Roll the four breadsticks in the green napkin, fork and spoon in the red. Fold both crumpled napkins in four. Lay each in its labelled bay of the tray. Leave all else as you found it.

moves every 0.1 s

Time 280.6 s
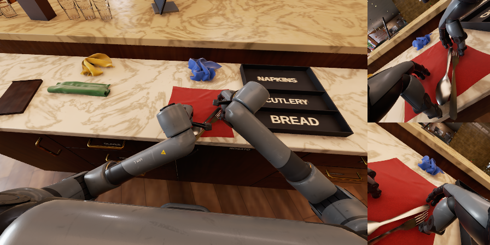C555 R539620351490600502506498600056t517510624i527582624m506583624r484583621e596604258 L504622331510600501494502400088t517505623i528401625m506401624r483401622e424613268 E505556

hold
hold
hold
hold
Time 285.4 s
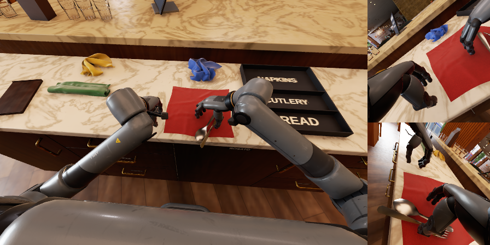C555 R524618336495600497424498565066t516506624i527588624m506588624r484588621e605596261 L473615333505600499494499400036t517480623i526426625m506427624r485426621e406607258 E505556

R500507500
hold
hold
L500500500
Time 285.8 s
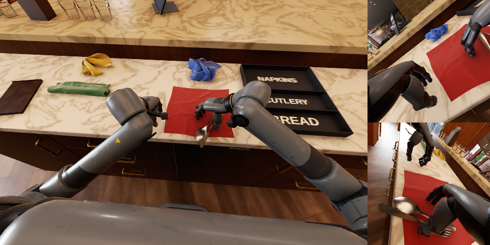C555 R524620336495600497424498565066t516506624i527588624m506588624r484588621e605596260 L473615333505600499494499400036t517480623i526426625m506427624r485426621e406607258 E505556

hold
hold
hold
R500500499t500503500i500495500m500497500r500496500
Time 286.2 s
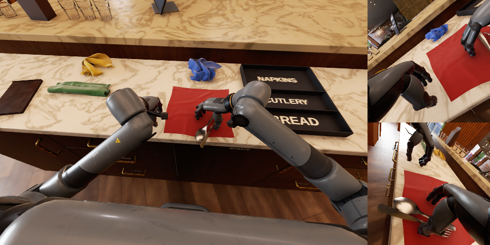C555 R524620336495600497424498565066t516506624i527588624m506588624r484588621e605596260 L473615333505600499494499400036t517480623i526426625m506427624r485426621e406607258 E505556

R501500499500499500500t500508500i499490500m500491500r501491500
Rt500511500i499487500m500488500r501488500
R501500499500499500500t500511500i499495500m500489500r501490500
R501500499t500508500i500495500m500495500r500495500
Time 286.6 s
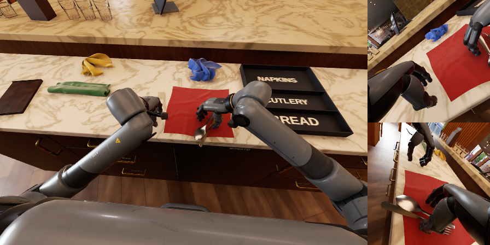C555 R524620336495600497423498564048t516514624i526577624m506578625r485578621e605596260 L473615333505600499494499400036t517480623i526426625m506427624r485426621e406607258 E505556

Rt501500500i500498500m500499500r500497500
R501500500500499500500t501502500i500496500r500496500
R502500499t500502499m500499499
Rt500506499i500495500m500496500r500501500
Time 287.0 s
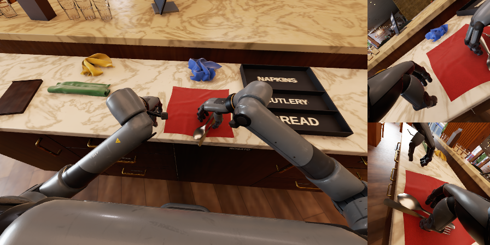C555 R525620335495600497422498563040t517518624i526574624m506575624r485572621e606596259 L473615333505600499494499400036t517480623i526426625m506427624r485426621e406607258 E505556

R501500499500499500500m500496500r500495500
Ri500495500
Rt500499500i500502500m500501500r500502500
hold
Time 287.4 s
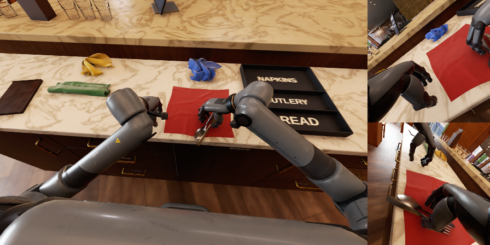C555 R525620335495600497422498562032t517522623i526570625m506572624r485569621e606596259 L473615333505600499494499400036t517480623i526426625m506427624r485426621e406607258 E505556

hold
hold
R500499501500501500500
R499499502500503500500
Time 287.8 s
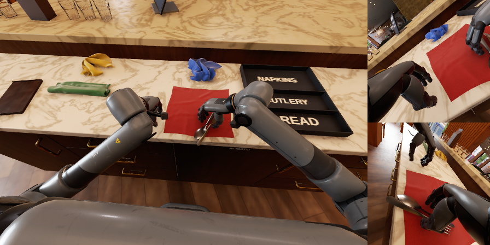C555 R525620335495600497422498563037t517520623i526573625m506574625r485574621e606596259 L473615333505600499494499400036t517480623i526426625m506427624r485426621e406607258 E505556

R499500503500505500500
R499500504500506500500
R498500505500506500500
R498500505500507500500
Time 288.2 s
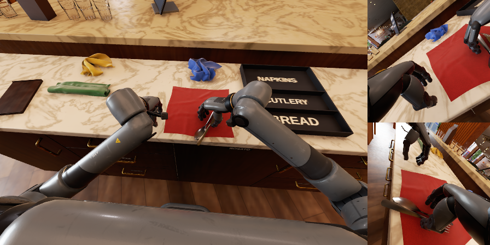C555 R524620337495600497427498569037t517520623i526573625m506574625r485574621e604597260 L473615333505600499494499400036t517480623i526426625m506427624r485426621e406607258 E505556

R498500505500508500500
R498500505500508500500
R498500505500507500500
R498500505500507500500t500500501
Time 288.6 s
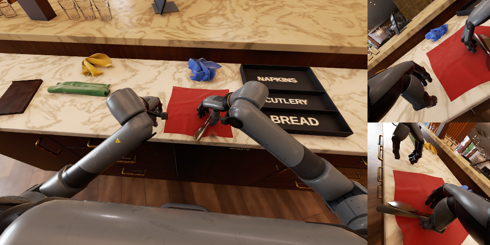C555 R523620339494600498436498577037t517520623i526573625m506574625r485574621e602599261 L473615333505600499494499400036t517480623i526426625m506427624r485426621e406607258 E505556

R498500504500508499500
R498500504501508499500
R498500504501507500500t500501500
R498501504500507500500
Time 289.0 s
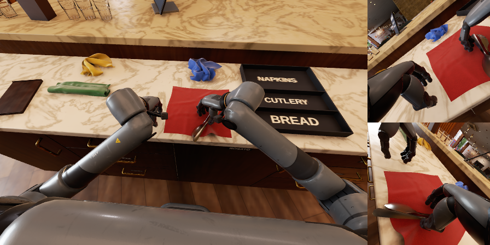C555 R523619341495600499444498583038t517519624i526573625m506574625r485574621e600600261 L473615333505600499494499400036t517480623i526426625m506427624r485426621e406607258 E505556

R497501505500508500500t500502500
R497500505500508500500
R497500504500507500500
R497500503500507500500t500501499
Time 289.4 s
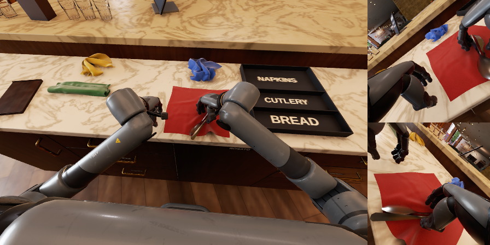C555 R522620343495600499455498589037t517520624i526573625m506574625r485574621e597602263 L473615333505600499494499400036t517480623i526426625m506427624r485426621e406607258 E505556

R498500503500507500500
R498500503500506500500
R498500503500505500500
R499500502500504500500
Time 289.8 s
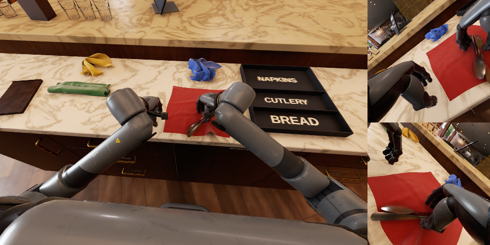C555 R521620344494600499463498593036t517521623i526573625m506574625r485574621e594603264 L473615333505600499494499400036t517480623i526426625m506427624r485426621e406607258 E505556

hold
Rt500499500
hold
hold
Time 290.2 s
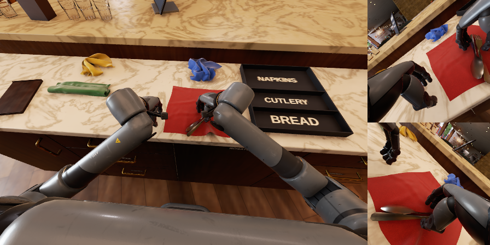C555 R521620344494600500465498594037t517520623i526573625m506574625r485574621e594604264 L473615333505600499494499400036t517480623i526426625m506427624r485426621e406607258 E505556

hold
hold
R499500501501498500500t500503500i500496500m500496500r500496500
R499499501501497499500t500504500i500495500m500495500r500495500
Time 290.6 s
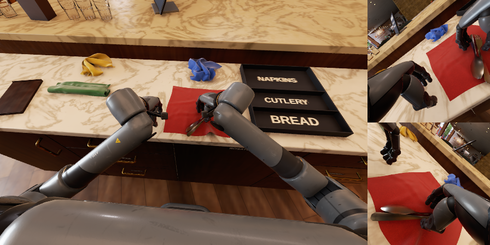C555 R520620345494600500464498593036t517520623i526572625m506573625r485573621e594603264 L473615333505600499494499400036t517480623i526426625m506427624r485426621e406607258 E505556

R499499501500497499500t500500501m500495500
R499500501500497499500t500498500i500495500m500495500r500495500
R500500502500496499500i500495500m500495500r500495500
R500500502500496499500i500495500m500495500r500495500
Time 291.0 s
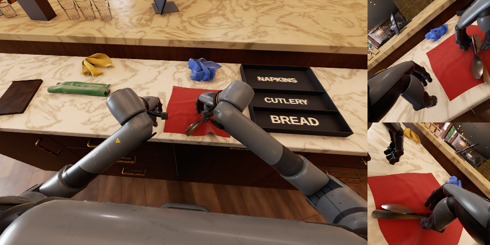C555 R520619345496600500459498591030t516520623i525566625m506566625r486567621e594602265 L473615333505600499494499400036t517480623i526426625m506427624r485426621e406607258 E505556

Ri500495500m500495500r500495500
Ri500495500m500495500r500495500
Ri500495500m500495500r500495500
Ri500495500m500501500r500495500
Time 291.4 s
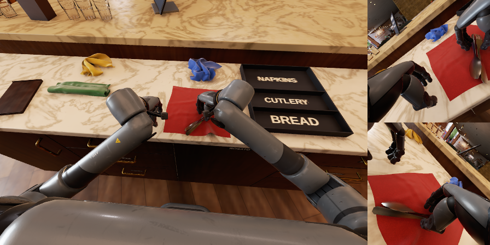C555 R520619346497600500457498590024t516519623i525560625m506560625r486561621e595602265 L473615333505600499494499400036t517480623i526426625m506427624r485426621e406607258 E505556

Ri500495500m500502500r500495500
Ri500495500m500502500r500500499
Ri499495500r500501500
Rt501505500i500499499m500498499r500499500
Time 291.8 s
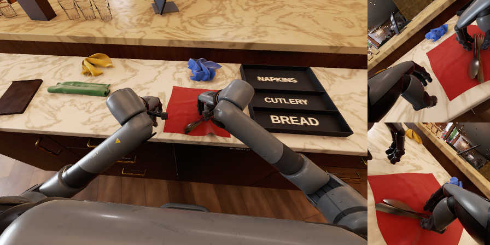C555 R520619346497600500457498590022t516519623i524554625m506562625r486559620e595602265 L473615333505600499494499400036t517480623i526426625m506427624r485426621e406607258 E505556

Rt501509499i500498498m500497499r500501500
Rm500498499r500499500
Rt500507500i500498500m500498500
Rt500505500i500497500m500497500
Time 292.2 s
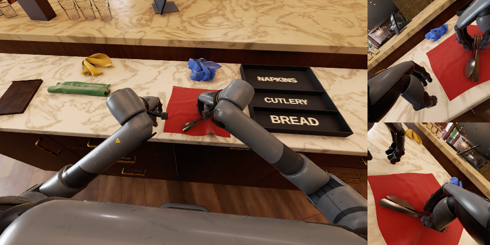C555 R520619346497600500457498590014t517526623i524553624m506560624r486558621e595602266 L473615333505600499494499400036t517480623i526426625m506427624r485426621e406607258 E505556

Rt500505500
Rt500506499i500496499m500496499r500499500
hold
Rt500506499i500496500m500497500
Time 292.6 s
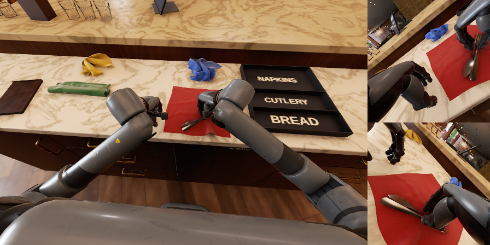C555 R520619346497600500457498590010t517527623i524551624m506557624r487557621e595602266 L473615334505600499494499400036t517480623i526426625m506427624r485426621e406607258 E505556

Rm500497500r500499500
Rt501506499i500496499
Rt501506499i500496499m500497499
R500503500t501507499m500497499r500499500
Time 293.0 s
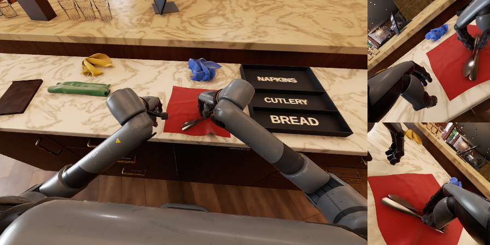C555 R520619346497600500457498590006t517529623i524548624m506555624r487556621e595602266 L473615334505600499494499400036t517480623i526426625m506427624r485426621e406607258 E505556

hold
Ri500496499m500497500
R500503500500501500500t501506499r500499500
R500503501500502500500t501506499
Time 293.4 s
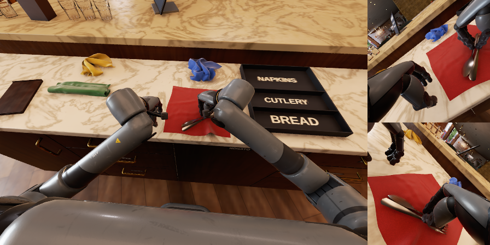C555 R520618346497600501458498591002t517531623i523545623m506553625r487555621e594602266 L473615334505600499494499400036t517480623i526426625m506427624r485426621e406607258 E505556

R500503501500504500500
R500503501500505500500m500498499
R500503501500506500500r500499500
R500503502500507500500
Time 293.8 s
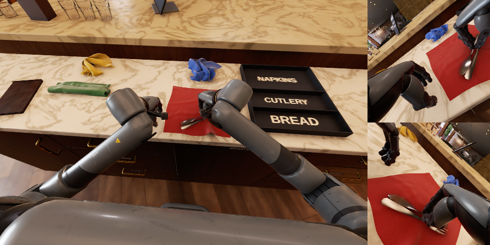C555 R520618346496600501465498594000t517532623i523544623m506552624r487555621e593603266 L473615334505600499494499400036t517480623i526426625m506427624r485426621e406607258 E505556

R500503502500508500500t500506499i500499500m500497500
R499502501500507500500
R500501501500507500500t501506498i500502500m500498499r500499500
R500502502500508500500t501505499i500502500m500499499
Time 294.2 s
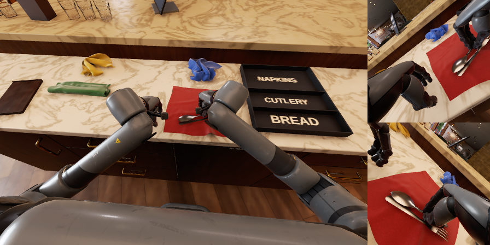C555 R520619347496600501476498597000t517535623i523547623m506550624r487554621e591604266 L473615334505600499494499400036t517480623i526426625m506427624r485426621e406607258 E505556

R499501502500508500500t501506499i500501500
R499501501500507500500t501505499i500499499m500499500r500499500
R500500501500507500500t501506498i500497499
R500500501500507500500t501506498r500499499
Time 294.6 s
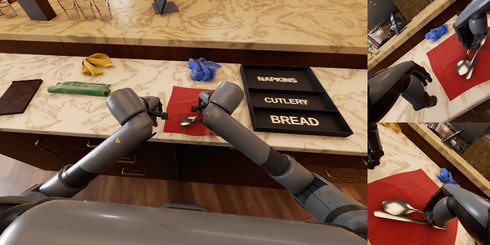C555 R520619347496600501487498599000t517538622i524549624m506549623r487553621e588606267 L473615333505600499494499400036t517480623i526426625m506427624r485426621e406607258 E505556

R500500502500507500500r500499499
R499500502500507500500
R499500501500507499500
R499500501500507500500r500501500
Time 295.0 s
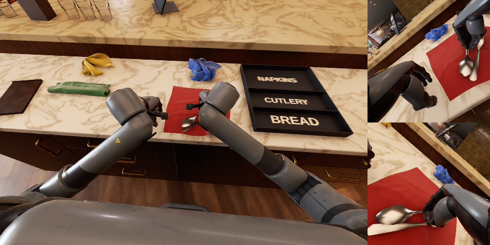C555 R519619348497600502496498600000t517538622i524549624m506549623r487552620e585606268 L473615333505600499494499400036t517480623i526426625m506427624r485426621e406607258 E505556

R500500501500507500500
R500500501500507500500
R499500501500507500500
R499500502500507500500
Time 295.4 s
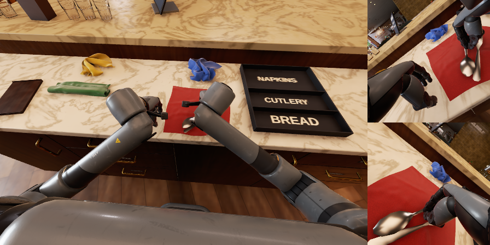C555 R519619349497600502508498600000t517538622i524549624m506549623r487553620e582607268 L473615333505600499494499400036t517480623i526426625m506427624r485426621e406607258 E505556

R500500502500508499500
R500499502500508499500r500501500
R499499501500507500500
R499500501500506500500
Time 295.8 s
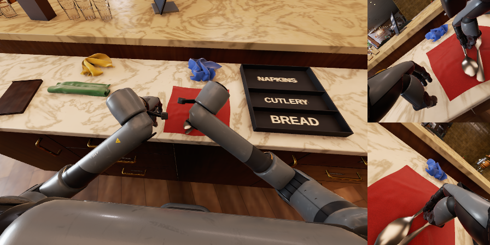C555 R519619349497600502519498598000t517538622i524549624m506549623r487554620e579608270 L473615333505600499494499400036t517480623i526426625m506427624r485426621e406607258 E505556

R500501501500505500500
R500500501500504500500
R500500500
hold
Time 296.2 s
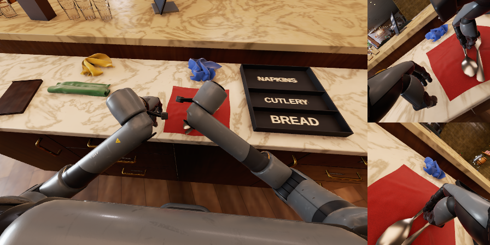C555 R519619350498600502524498597000t517538622i524549624m506549623r487554620e577608270 L473615333505600499494499400036t517480623i526426625m506427624r485426621e406607258 E505556

hold
Rt501500500i500499499m500501500r500501501
Rt500498501i500500499
Ri500500499
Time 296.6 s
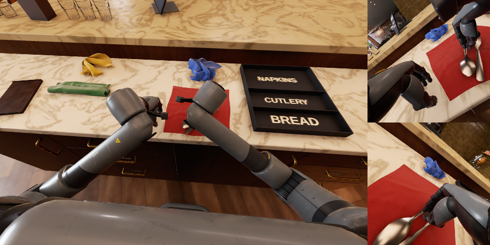C555 R519619350498600502524498597000t517536623i524549623m506550623r487555621e578608270 L473615333505600499494499400036t517480623i526426625m506427624r485426621e406607258 E505556

Ri500499500
Rt501503499i500498500r500499500
Rt501507498i500496499m500498500
R500499500t501506498i500497499m500499500 L501500500t500504500i500497500m500496500r500496500
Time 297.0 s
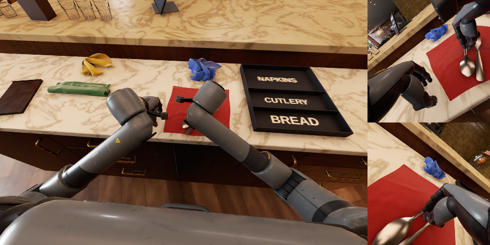C555 R519619350498600502524498597000t517538622i524549624m506549624r487554621e578608270 L473615333505600499494499400037t517480623i526426625m506427624r485426621e406607258 E505556

R502495501500499501500t501498500i501506501m500508501r499507501 L503500500501500500500t500510500i501491500m500491500r499491500
R504490502501497501500t500484501i502520502m500518502r498518501e506496503 L506499499t500515500i501486500m500486500r499487500
R508487504501496501500t500476501i503529501m500529501r498522500e509495504 L510498499503500500500t500513500i501487500m500487500r499487500
R511487507500495502500i502521500m500521500 L514498498504500500500r499492500
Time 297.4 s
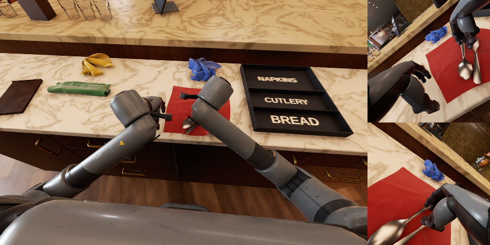C555 R521614351496600503519498598034t517521624i526571626m506571625r485573622e580607271 L476614333505600502494502400066t517494623i527412625m506412625r484412621e407608259 E505556

R515489510500495502500i501514499m500513499r499510499 L519499497505500500500
R520493512500495501500m500505499r499505500 L523500497506500499500
R524496514499494501500m500503500 L525501497507500499500
R526497516499494501500 L527501497508500500500
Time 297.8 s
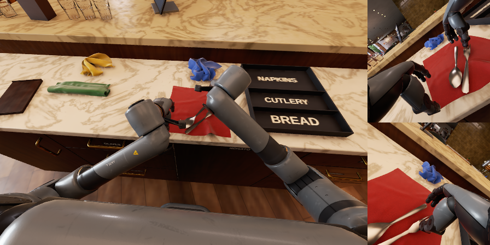C555 R530612357494600501511499599050t517514623i527580625m506580624r485580621e585605271 L486614332506599512494512401069t517496623i527410625m506410625r484410621e411609261 E505556

R526497516500496501500 L528500496507500499500
R525498515500497501500 L528500496506500499500
R522499512500498501500 L527500496
R518499510500499501500 L526501496502500500500e518503512
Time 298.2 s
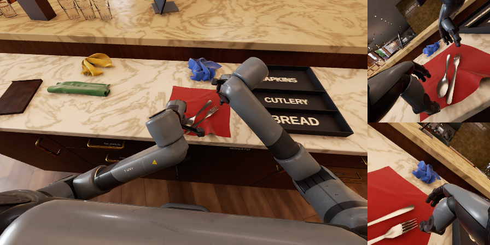C555 R540611363492600501506500600050t517514623i527580625m506580625r484580621e589602271 L498614331506598519494519402069t517496623i527410625m506410625r484410621e418612265 E505556

R514501508500500502500 L524502497e516502511
R510502506 L521503497
R507502503 L516503497
R504501502 L511503498
